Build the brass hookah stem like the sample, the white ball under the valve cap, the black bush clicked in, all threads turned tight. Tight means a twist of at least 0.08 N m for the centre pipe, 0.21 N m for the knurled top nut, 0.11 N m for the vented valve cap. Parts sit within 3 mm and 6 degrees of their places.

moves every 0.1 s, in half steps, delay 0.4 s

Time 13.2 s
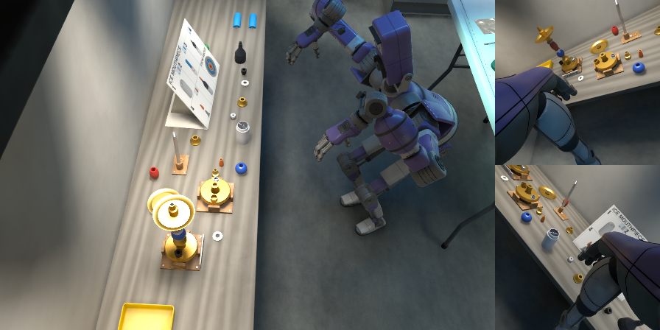C554 R562808606500600500406500466096t515488623i521606624m504606625r487607622e586803676 L578804487500600500594500534096t515512623i521394624m504394625r487393622e653801466

hold
R499486483
R499462456
R498444431
R496436420
R497432417
R498432418
R498438426e503444422
R497446434
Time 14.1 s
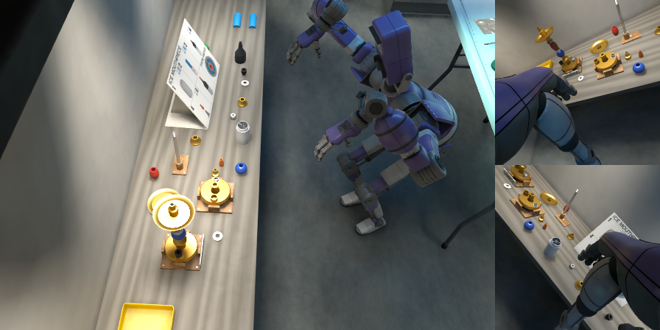C554 R562800596500600500406500466096t515488623i521606624m504606625r487607622e582797668 L578804487500600500594500534096t515512623i521394624m504394625r487393622e653801466

R498464458
R500484480
hold
hold
hold
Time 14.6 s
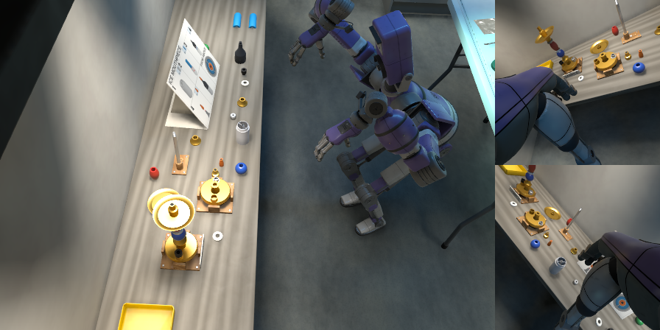C554 R561784577500600500406501466096t515488623i521606624m504606625r487607622e581782646 L578804487500600500594500534096t515512623i521394624m504394625r487393622e653801466

R500502500
R502504493495498496500
R508510484488496491500
R514516472482496483500
R519520463476494476500e489518506
R529520452467494467500e487522510
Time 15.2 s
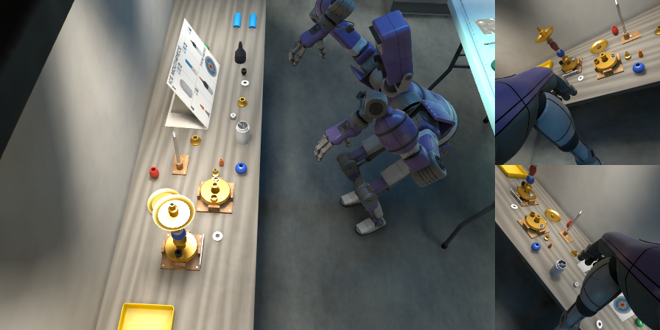C554 R561783576500600500406500466096t515488623i521606624m504606625r487607622e581781644 L578804487500600500594500534096t515512623i521394624m504394625r487393622e653801466

R540518447461494459500e483530511
R550512444455496449500e477538510
R560502444450498435500e477544513
R568488448449500421500e475554517
R571470455448502406500e477554516
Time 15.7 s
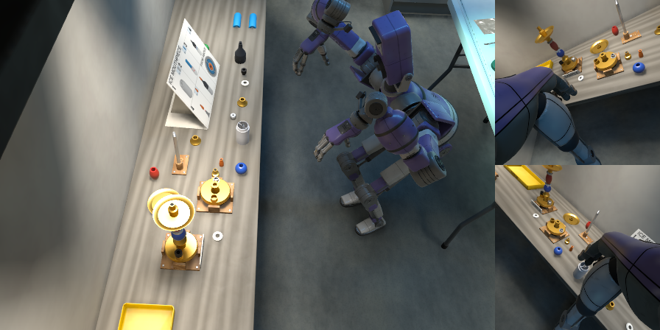C554 R566787568517597483408509462096t515488623i521606624m504606625r487607622e578785645 L578804487500600500594500534096t515512623i521394624m504394625r487393622e653801466

R567448466450504392500e476562518
R555426483455506376500e479568521
R533408500461506364500e483568523
R502400516469504355500e486574524
R468396530476500341500e491574527
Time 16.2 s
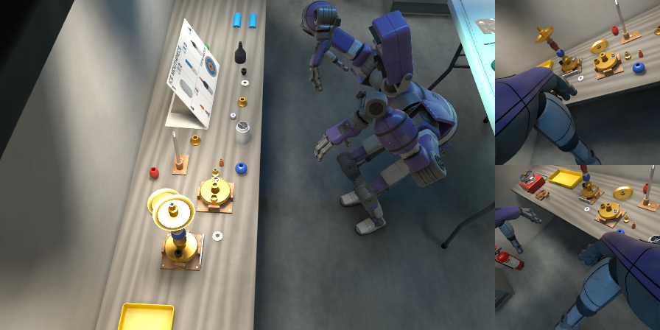C554 R584784553565556449425543450096t515488623i521606624m504606625r487607622e573796647 L578804487500600500594500534096t515512623i521394624m504394625r487393622e653801466

R429408542483494331500e496578531
R394428549488486327500e500574530
R365462554491480325500
R347502550494474322500
R337544547495470320500
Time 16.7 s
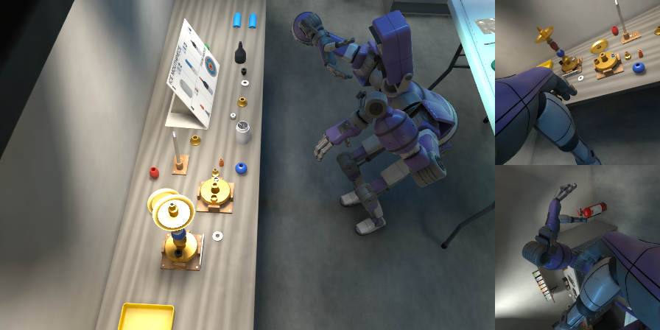C554 R589757553564448443501574433096t515488623i521606624m504606625r487607622e569813653 L578804487500600500594500534096t515512623i521394624m504394625r487393622e653802466

R342584541492468319500
R360622532490468323500
R390652524488468330500
R419672519489472335500
R446682519492482345500
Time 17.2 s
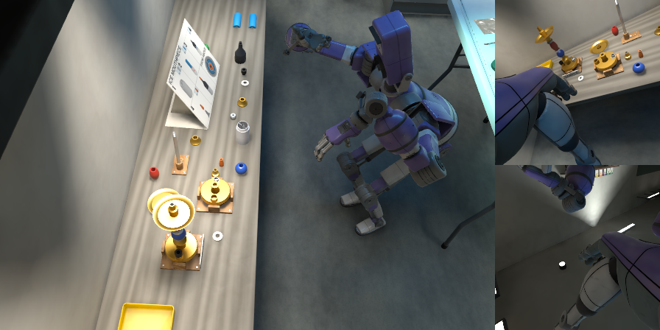C554 R551750565454429447580493441096t515488623i521606624m504606625r487607622e571830662 L578804487500600500594500534096t515512623i521394624m504394625r487393622e653801466

R473676521499494367500
R486678528507506381500
R496666541513514396500
R507654552518520408500e530506532
R519644564518524415500e534502537
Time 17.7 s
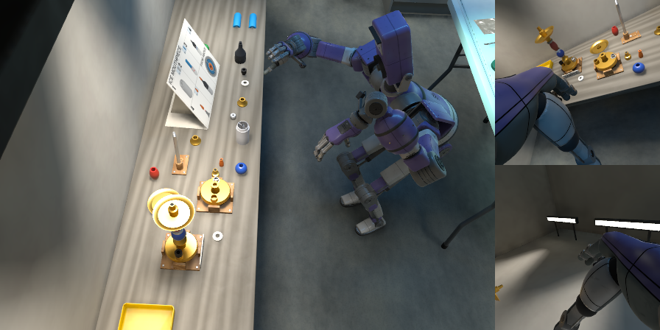C554 R524792571432526432505409459096t515488623i521606624m504606625r487607622e577844670 L578804487500600500594500534096t515512623i521394624m504394625r487393622e653801466

R528626566518526425500e532496536
R534612567517526434500e533494533
R536590560516522445500e528492526
R535572552516520455500e521492521
R530556542515518463500e515496513
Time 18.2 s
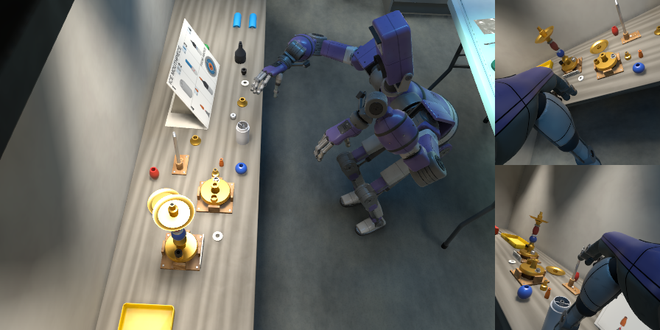C554 R526836582475578443428446458096t515488623i521606624m504606625r487607622e586848679 L578804487500600500594500534096t515512623i521394624m504394625r487393622e653801466

R524540532511514471500
R517526522507508482500
R509512511504504492500
hold
hold
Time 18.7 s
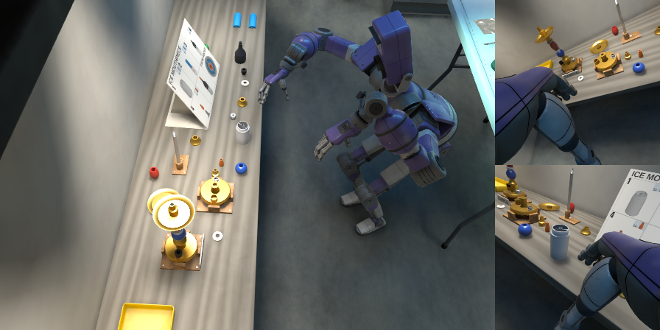C554 R535859598505590456405491471096t515488623i521606624m504606625r487607622e593846686 L578804487500600500594500534096t515512623i521394624m504394625r487393622e652801466

hold
L501520502519498508500
L501544502539496515500
L502568499559494520500
L501578502568494526500
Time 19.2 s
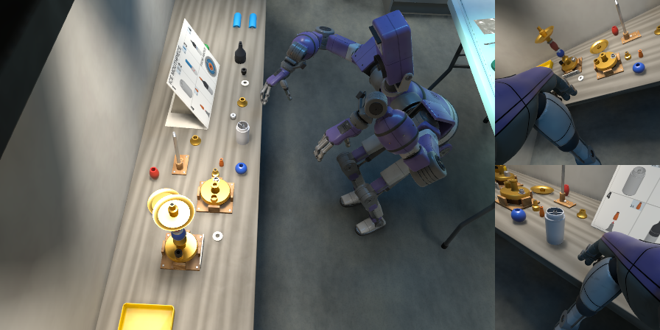C554 R538862601511591459403500475096t515488623i521606624m504606625r487607622e594845687 L578804487500600500594500534096t515512623i521394624m504394625r487393622e653801466

L501584504572492528500
L502580506569492528500
L504568505558494523500
L502550503542494518500
L501528502524496512500
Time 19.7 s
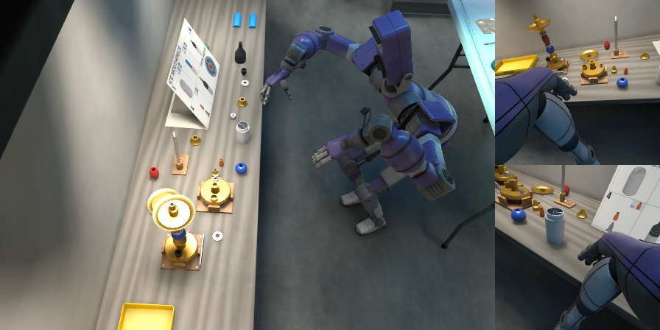C554 R538862601511591459403500475096t515488623i521606624m504606625r487607622e594845687 L577816489486592535593500537096t515512623i521394624m504394625r487393622e665815459

hold
hold
hold
R500498500 L500498500
R500492500e500500497 L500492500e498494501
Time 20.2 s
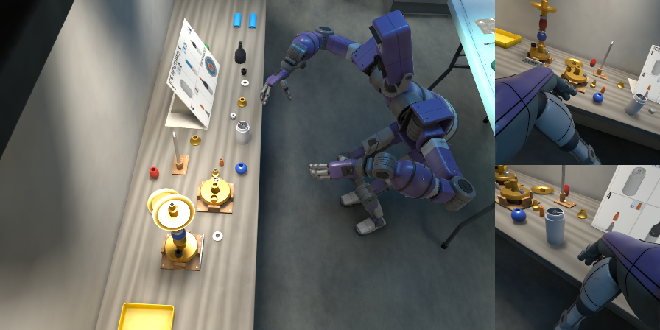C554 R538862601510591459403500475096t515488623i521606624m504606625r487607622e594845687 L577830492468565569591500542096t515512623i521394624m504394625r487393622e685826459

R500480500e499494496 L500480500e498486501
R500470500e501482494 L501470502e498476501
R500460500e501474494 L501462502e498470501
R500454500e501466494 L500454500e497462502
R500450500e500466493 L500448500e493462500
R500438500e495462491 L500438500e491462502
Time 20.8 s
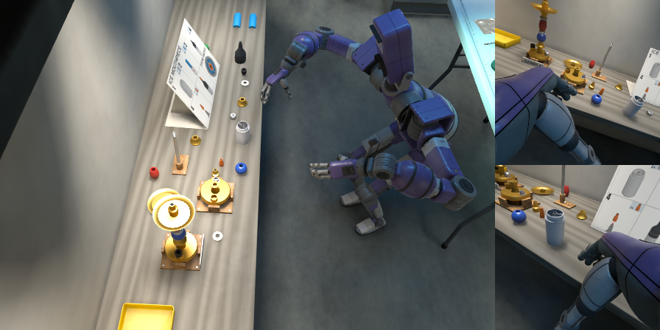C554 R538860601510591459403500475096t515488623i521606624m504606625r487607622e594845687 L577828492468564569591500542096t515512623i521394624m504394625r487393622e685825459

R500444500e498462494 L500446500e493462500
R500452500e501462494 L500452500e496464501
R500456500e502462496 L500456500e498462501
R500452500e502460496 L500452500e497462502
R500450500e502460496 L500450500e497460502
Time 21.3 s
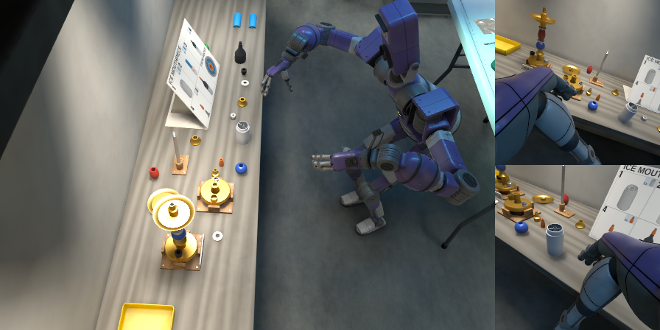C554 R538847601510591459403500475096t515488623i521606624m504606625r487607622e593836685 L577815492468564569591500542096t515512623i521394624m504394625r487393622e683816459

R500450500e502458496 L500450500e497460502
R500450500500500503500e502458496 L500450500500500503500e498458501
R502456499e503460498 L500454500e500460503
R502456499e502460496 L500456500e497464502
R500452500e501458494 L500452500e494462502
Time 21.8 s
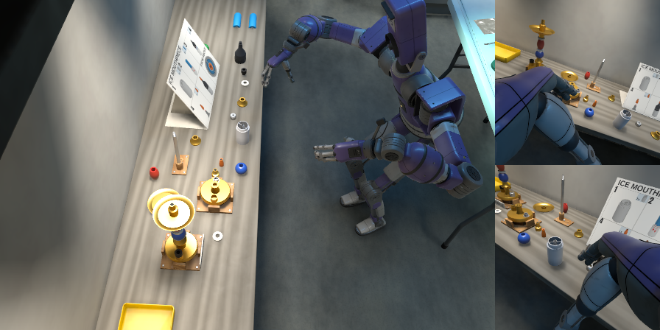C554 R538835601510591459403500475096t515488623i521606624m504606625r487607622e593826684 L577802492468564569591500542096t515512623i521394624m504394625r487393622e682806459

R498454501e502458496 L500454500e497460502
R500458500e503458498 L501458502e500460503
R500458500e504460495 L501458502e498462504
R500454500e505456496 L500456500e498458504
R500456500e508456497 L500456500e499458506
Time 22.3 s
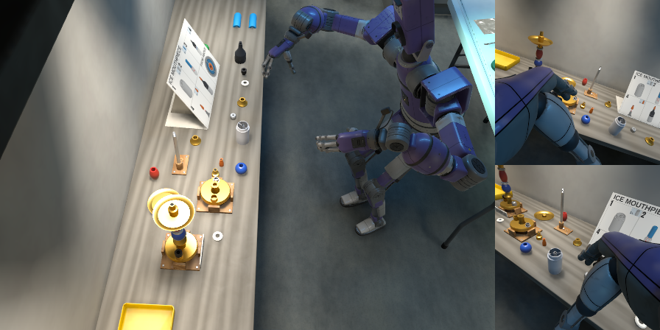C554 R538822601509591459403498475096t515488623i521606624m504606625r487607622e594816683 L577790492467564569591501542096t515512623i521394624m504394625r487393622e681796460

R500454500e506454495 L500452500e499456506
R500454500e508454494 L500454500e499458506
R500456500e508456494 L500456500e499460508
R500458500e510456493 L500458500e499462508
R500464500e512458493 L500464500e500464510
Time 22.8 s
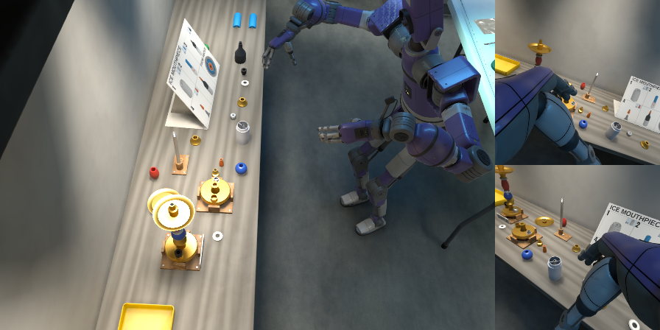C554 R538811601509591459403498475096t515488623i521606624m504606625r487607622e595805682 L578779492467564569591501542096t515512623i521394624m504394625r487393622e681786461

R500472500e515462493 L499474498e501466512
R500488500500500497500e514474492 L497488500500500497500e499478511
R500498500e507490492 L496498498e493494508
R500506500 L497506500e492506503
hold
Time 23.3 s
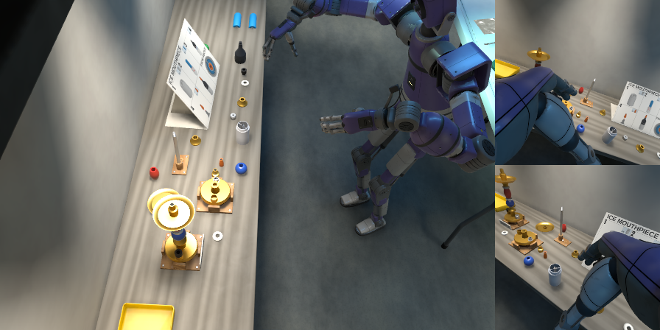C554 R538799601509591459403498475096t515488623i521606624m504606625r487607622e597793680 L578767492467564569591502542096t515512623i521394624m504394625r487393622e681775463

R500492500
R500494500500500500500 L502494499500500500500
L500496500
hold
B502502499
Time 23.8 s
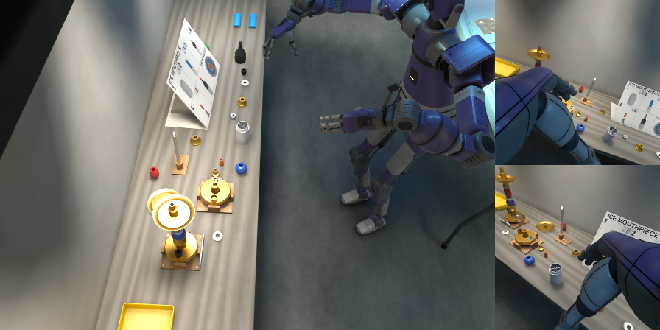C554 R538799601511591459403500475096t515488623i521606624m504606625r487607622e599791679 L577767492468564570591500542096t515512623i521394624m504394625r487393622e680774465

B504505498
B507508497
B509510497
B512513496
B514515494
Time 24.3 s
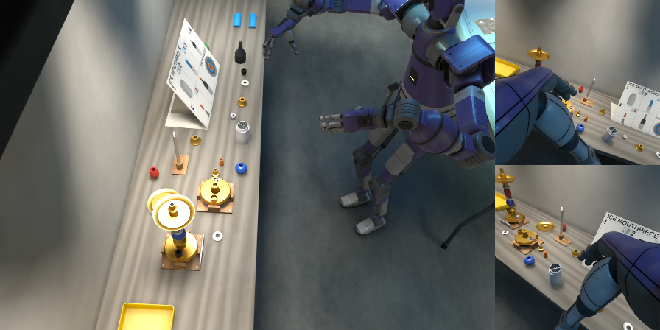C554 R538799601511591459403500475096t515488623i521606624m504606625r487607622e599790678 L577766492468564570591500542096t515512623i521394624m504394625r487393622e680774464

B516517493
B518519493
B520522492
B523524491
B525526490
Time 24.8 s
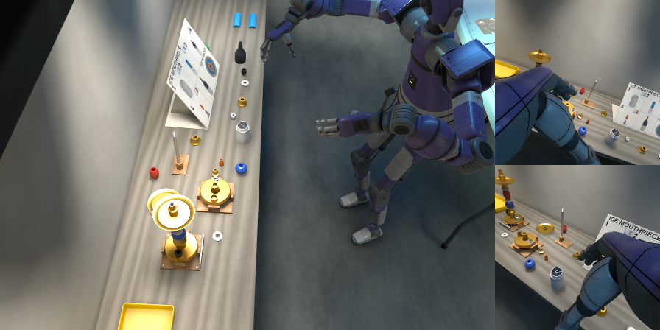C554 R535799596510590459403500476096t515488623i521606624m504606625r487607622e597790673 L573766486469564570591500541096t515512623i521394624m504394625r487393622e675774457

B527529490
B527530489
B529532488
B531533488
B533535487
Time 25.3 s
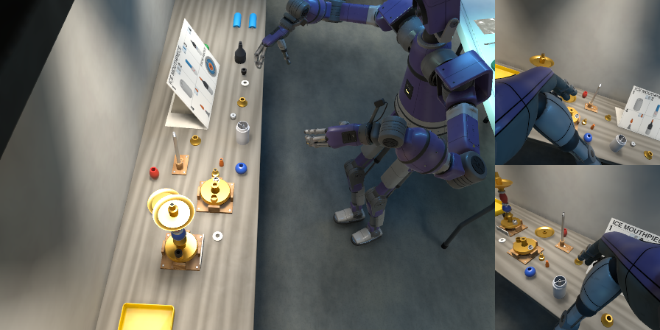C554 R529798586509590458402500479096t515488623i521606624m504606625r487607622e593790661 L563766475471564571593500538096t515512623i521394624m504394625r487393622e665774443

B534536486
B535537486
B536539486
B537540485
B538540485
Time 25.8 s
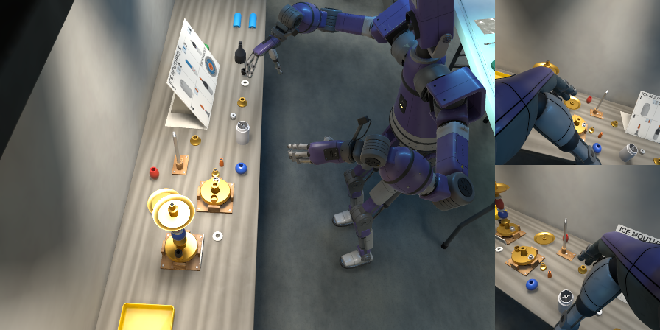C554 R520798572507590458401500483096t515488623i521606624m504606625r487607622e587790644 L549766460474564572594500534096t515512623i521394624m504394625r487393622e649774423

B538540485
B539541485
B539542484
B540543484
B540543484
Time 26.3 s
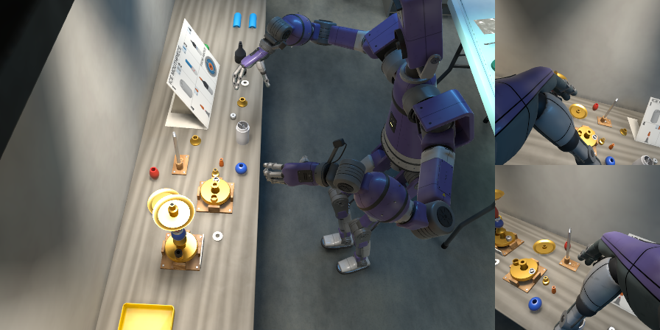C554 R508798555505591458401500489096t515488623i521606624m504606625r487607622e579790623 L531766441478564573596500529096t515512623i521394624m504394625r487393622e629774400

B540542485
B539541485
B539541484
B538540485
B537540485
